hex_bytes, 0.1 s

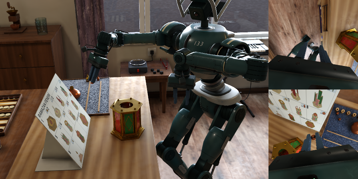R -227 646 1521, -35 91 -23, -58 -1 81, 16. L 187 683 1331, 0 100 0, -94 0 33, 40. Base. Camera 880, -1 42 91, 100 3 0

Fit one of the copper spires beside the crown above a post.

81D6B77B084F80174FFF4800800800800800800A28800800800
